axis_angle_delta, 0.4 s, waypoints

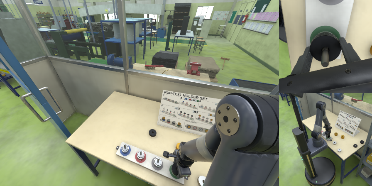R 290 63 55, 0 0 -100, 92 39 0, 57. Base. Camera 21 186 753, 74 29 -61, 37 -93 0

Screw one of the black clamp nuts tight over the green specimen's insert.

position: 0.0 0.1 0.0; rotation: -0.01 0.01 -1.00 51.6; gripper: 4.7
base: 0.0 0.0 0.0
